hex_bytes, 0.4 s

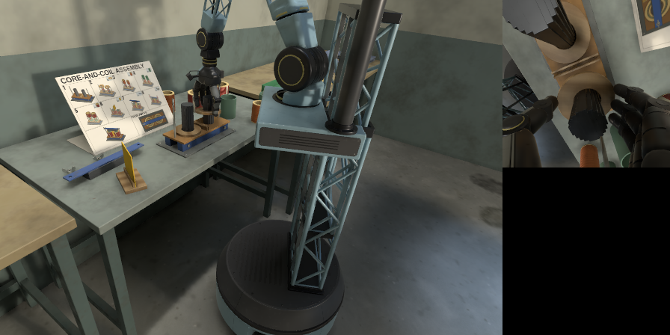R -148 483 1265, -1 100 1, -53 -2 85, 94, tips 0 -62 175, 30 56 178, 0 55 178, -30 55 178. Base. Camera 1394, 4 53 85, 100 -8 0

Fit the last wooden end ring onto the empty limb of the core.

8037D48068197FD7FB7F38008367FD800800800800800800800800800800800800
